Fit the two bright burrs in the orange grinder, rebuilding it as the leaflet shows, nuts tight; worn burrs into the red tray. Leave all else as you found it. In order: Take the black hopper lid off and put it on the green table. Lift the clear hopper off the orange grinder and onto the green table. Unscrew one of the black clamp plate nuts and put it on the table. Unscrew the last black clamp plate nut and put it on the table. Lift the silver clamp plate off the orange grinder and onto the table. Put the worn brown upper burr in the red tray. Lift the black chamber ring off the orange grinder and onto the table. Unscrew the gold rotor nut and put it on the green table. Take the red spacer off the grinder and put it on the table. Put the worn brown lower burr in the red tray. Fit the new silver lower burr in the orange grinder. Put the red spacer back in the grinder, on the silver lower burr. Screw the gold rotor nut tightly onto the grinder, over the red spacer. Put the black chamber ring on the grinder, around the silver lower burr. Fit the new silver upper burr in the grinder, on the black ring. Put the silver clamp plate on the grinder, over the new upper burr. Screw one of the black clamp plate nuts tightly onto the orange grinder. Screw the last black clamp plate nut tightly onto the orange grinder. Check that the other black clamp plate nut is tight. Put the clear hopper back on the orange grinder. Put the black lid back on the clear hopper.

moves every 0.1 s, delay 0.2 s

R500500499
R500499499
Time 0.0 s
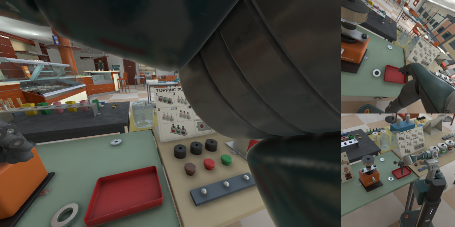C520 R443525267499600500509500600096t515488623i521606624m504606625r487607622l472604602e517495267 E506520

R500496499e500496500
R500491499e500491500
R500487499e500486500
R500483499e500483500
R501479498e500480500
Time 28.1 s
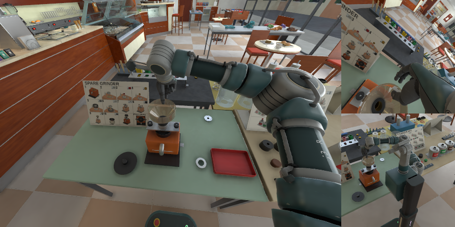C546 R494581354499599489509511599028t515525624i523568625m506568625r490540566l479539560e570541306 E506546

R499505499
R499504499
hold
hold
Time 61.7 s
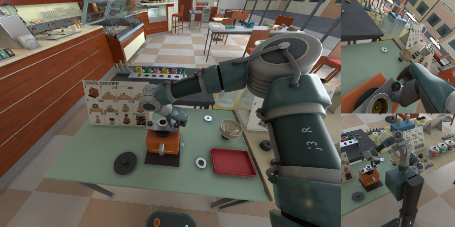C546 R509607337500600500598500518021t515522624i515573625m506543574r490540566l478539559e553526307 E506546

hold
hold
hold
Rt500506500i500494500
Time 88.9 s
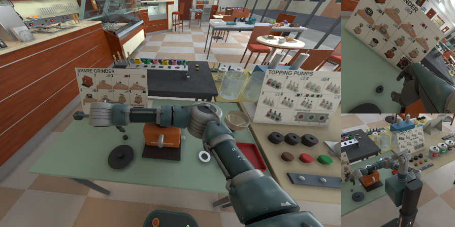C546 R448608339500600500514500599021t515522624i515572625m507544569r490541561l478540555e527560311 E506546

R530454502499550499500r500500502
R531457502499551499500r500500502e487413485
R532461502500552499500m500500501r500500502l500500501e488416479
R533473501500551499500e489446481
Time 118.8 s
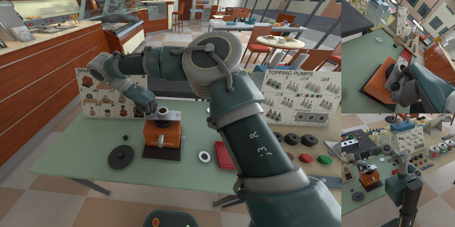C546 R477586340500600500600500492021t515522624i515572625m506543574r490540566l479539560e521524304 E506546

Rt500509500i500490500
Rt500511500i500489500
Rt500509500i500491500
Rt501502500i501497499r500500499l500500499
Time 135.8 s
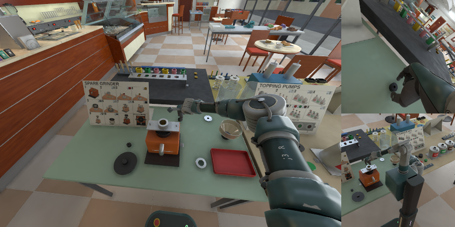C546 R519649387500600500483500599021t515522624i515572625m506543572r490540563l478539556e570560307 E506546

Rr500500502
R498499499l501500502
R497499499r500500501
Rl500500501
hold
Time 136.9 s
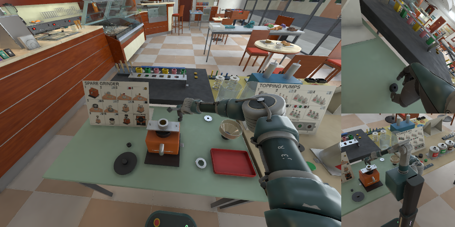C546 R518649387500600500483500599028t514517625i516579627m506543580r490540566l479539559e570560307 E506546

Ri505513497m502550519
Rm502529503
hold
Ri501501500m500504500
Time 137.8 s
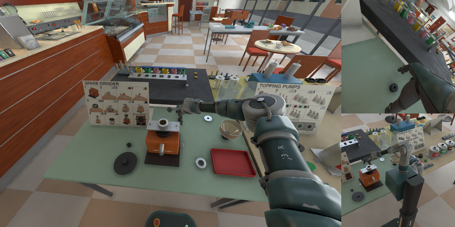C546 R518649387500600500483500599096t515488623i524605625m506607626r490540566l479539559e570560307 E506546

R492467485500502500500i500487500m500489500
R491458482500502499500i500491500m500489500e509469496
R489453479500502499500i500497500m500496500e508465495
R489452479499503500500i500498500m500495500e507466494
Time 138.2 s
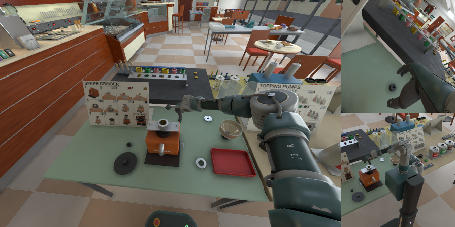C546 R516637382500600501485499599072t515504625i523590625m506594626r490540566l479539559e573551306 E506546

R488453477499504500500t500503500i500499500m500500499e506468493
R487453475499504500500t500509500i500496500m500497500r500500498l500501499
R484457471500505499500t499500500i501500500m500499500r499500500l500501500
R482460467500506499500t500506500i500496500m500494500r500500499l500500499
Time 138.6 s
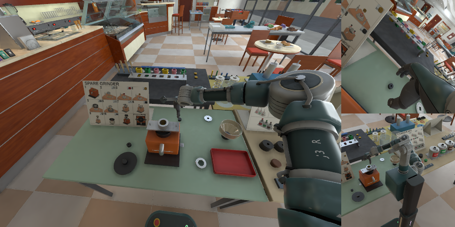C546 R512620374500600501489499599068t515506625i523588626m506590625r490540566l479539559e576541304 E506546

R480463464499506499500t500495500i500501500m500499500r500500501l500500501e495473494
R479466463499506500500e492472494
R477473460499507500500t500495499
R476482457499507500500
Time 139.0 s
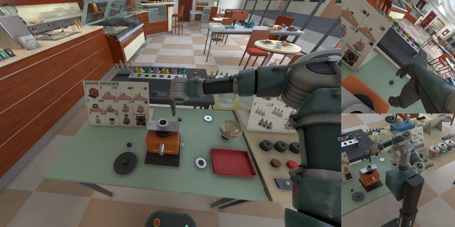C546 R504602359500600501498499600065t515507625i524587626m506587625r490540566l478539559e575526300 E506546

R478492459499506499500
R480498464500505499500
R485502473500504500500e485494503
R489502482
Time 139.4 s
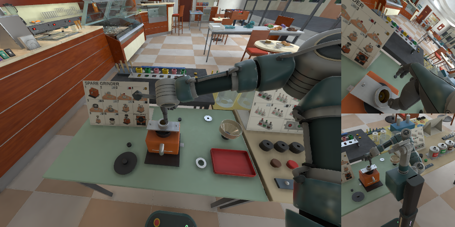C546 R495598343500600501507499600068t515505624i524588626m506588625r490540566l478539560e569521301 E506546

R495502490
hold
hold
hold
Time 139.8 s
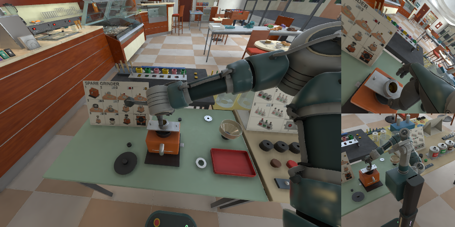C546 R493598339500600501509499600068t515505624i524588626m506588625r490540566l478539560e567520301 E506546

R498500499
R498502500
R498504500500500499500
R499505500
R499505499
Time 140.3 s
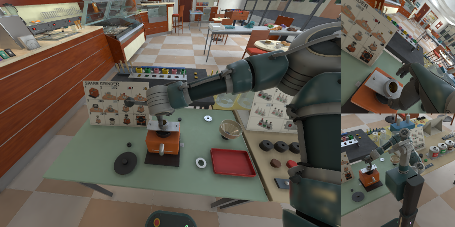C546 R492599339500600500509500600068t515505624i524588626m506588625r490540566l478539560e566521302 E506546

R499505499
R498505499500500500500
R498505499
R499505499
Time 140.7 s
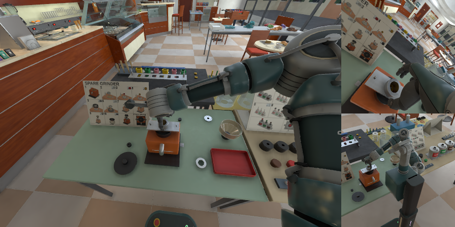C546 R492601339500600500509500600068t515505624i524588626m506588625r490540566l478539560e566522302 E506546

R499505499
R499504499
R499504499
R499505499
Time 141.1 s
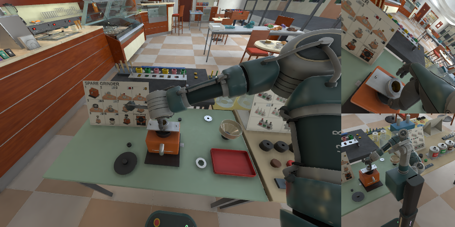C546 R492603339500600500509500600068t515505624i524588626m506588625r490540566l478539560e566523303 E506546

R499505499
R499505499
hold
hold
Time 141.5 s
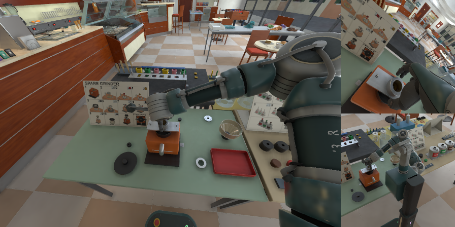C546 R492605339500600500509500600068t515505624i524588626m506588625r490540566l478539560e565524303 E506546

hold
Rt500505500i500498500m500497500
Rt500510500i500493500m500492500
Rt500514500i500489500m500488500
Rt500512500i500489500m500488500
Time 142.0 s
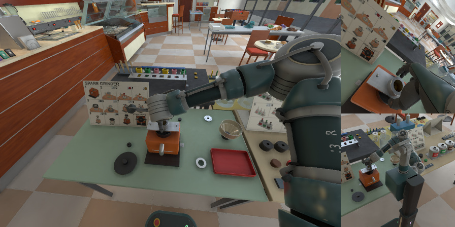C546 R492606339500600500509500600061t515509624i524585626m506585625r490540566l478539560e565525304 E506546

Rt500500501i500500499m500499500
Rt500506499i500499499m500498499r500500499l501500499
Rt501518497i499494499m500493498r500500497l501500497
Rt502528493i499488498m500488496
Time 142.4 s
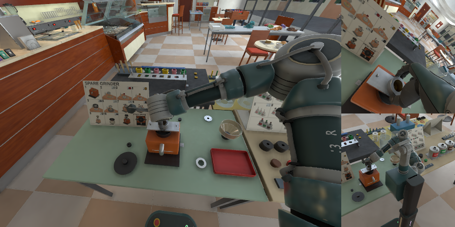C546 R492606339500600500509500600049t515515625i524579625m506579625r490540566l478539560e565525304 E506546

R499498499m500488497r500500497
R499491499t501528493i499485498m500484496r500500497l501500498
R499480500l501500498
R500469500r500500497l500500498e505483491
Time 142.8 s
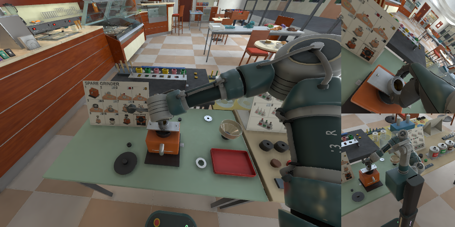C546 R492605339500600500509500600044t516519624i524577625m506578625r490540562l479539557e566524303 E506546

R501463501r500500497l500500498e506481489
R507470504e511485489
R515483507r500501497l500501498e516494491
R526499513e523504492
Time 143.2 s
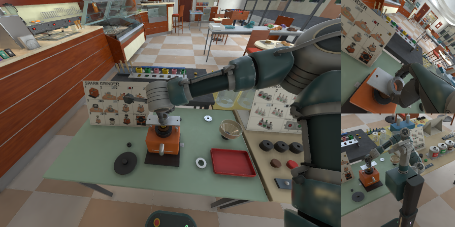C546 R494592340500600500509500600044t515518624i524576625m506577625r490540559l479540554e569517299 E506546

R535510518e529511492
R542516521r499501499l500501498e533516491
R544518522e533517490
R544520522500500500500e530518490
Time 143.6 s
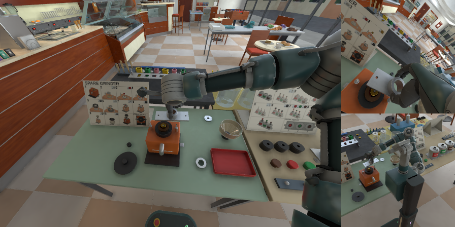C546 R507595346500600500509500600043t515518624i524575625m506577625r490541557l479541552e580520296 E506546

R543520522i498488498r500502499e529518489
R544521522e526518489
R543522522e522518490
R537527519e516518494
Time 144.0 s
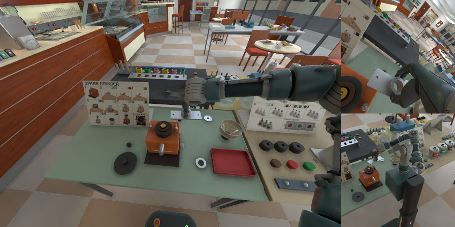C546 R526604356500600499509501600043t515518624i524575625m506577625r490543556l478541551e591528291 E506546

R530533515e511520498
R522542511e507525502
R517548508e502529506
R514551506e500531507
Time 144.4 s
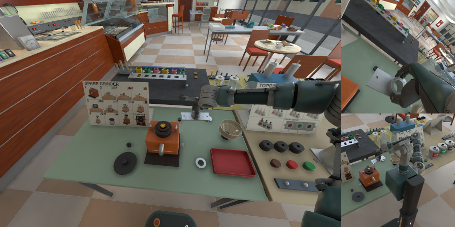C546 R539618363500600499509501600043t515518624i524575625m506577625r490543556l478541551e596536290 E506546

R512550506e498530507
R509547504e499534505
R505541502e501536502
R501529500
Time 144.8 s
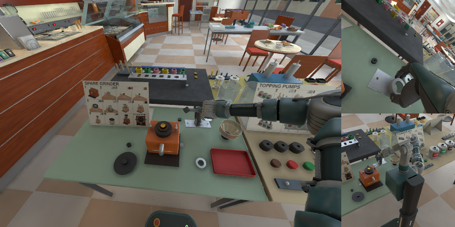C546 R545639366501600499509501600042t515519624i524574625m506577625r490543556l478541551e596549293 E506546

R500519499
R499508500
hold
hold
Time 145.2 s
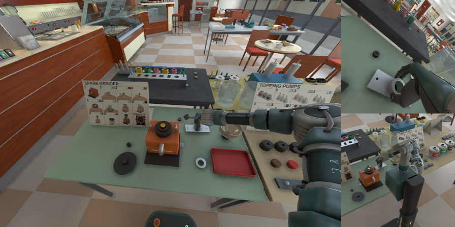C546 R546648366501600500509500600042t515519624i524574625m506577625r490543556l478541551e595557293 E506546

hold
R499499499500500501500
R499501499
R499502499
R499503499
R499499499
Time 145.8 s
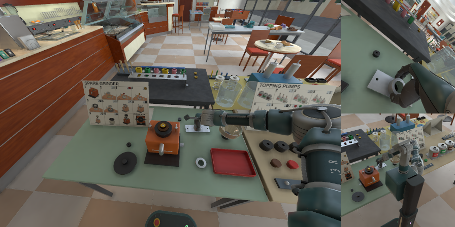C546 R546649366500600500509500600042t515519624i524574625m506577625r490543556l478541551e595557293 E506546

R499498499
hold
hold
hold
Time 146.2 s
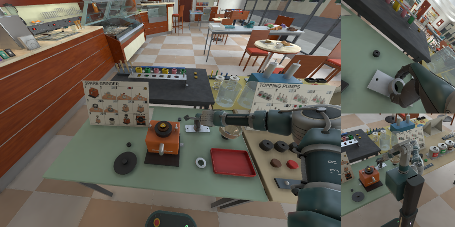C546 R546649366500600500509500600042t515518624i523574625m506577625r490543556l478541551e595557293 E506546

hold
R499500499500501500500t501519496i499494498m500490497
Rt500504500i500498500m500497500
Rt500499500i500501500m500501500
R499499499500499500500t500499500i500501500m500501500
R499496499t500499500i500502500m500502500
R499493499t500498500i500503500m500502500
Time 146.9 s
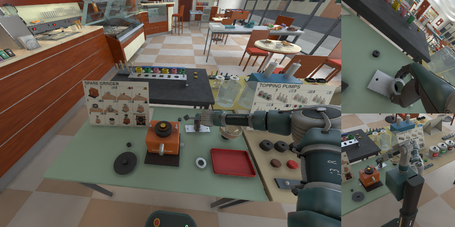C546 R546649366500600500510500599045t515517625i524575625m506579625r490543556l478541551e595557293 E506546

R499489499t500493500i500507500m500507500r500499502l500499501
R499488499t500489500i500511500m500510500r500497503l501498505
R499488499t500491500m500507500r500499505l500499504
R499491499t500496500m500502500r500499503l500499503
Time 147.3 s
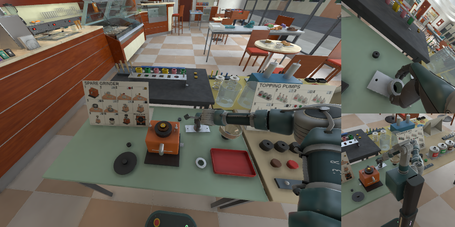C546 R546646366500600500509500600054t515512625i524580625m506583625r490542557l478541551e596555292 E506546

R499495499r500501505l500500502
R499498499r500499505
Rr500499505l501500502
hold
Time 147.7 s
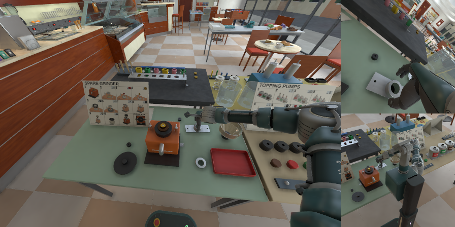C546 R546643366500600500509500600066t515506625i524587625m506588625r490541562l478539556e597554292 E506546

Rr500500501l500500502
Rt500498500i499503500m500495499
Rt500492500i496509500m499478490
Rt500486500i494515500m499463472
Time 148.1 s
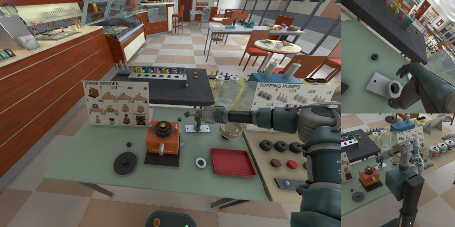C546 R546643366500600500509500600066t515506625i524588625m506587625r490540566l478539558e597554292 E506546

Rt500484498i493515498m500463459l501500501
Rt500489498i495509498m501478461
Rm501492476
hold
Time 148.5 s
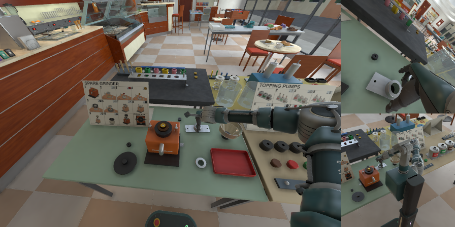C546 R546643366500600500509500600069t515490624i516603625m506545585r490540566l479539559e597554292 E506546

Rm500500496
R499498499t500507501i500497501
R496490497t500513501i500492501m500500499
R491480495t500515500i499489501
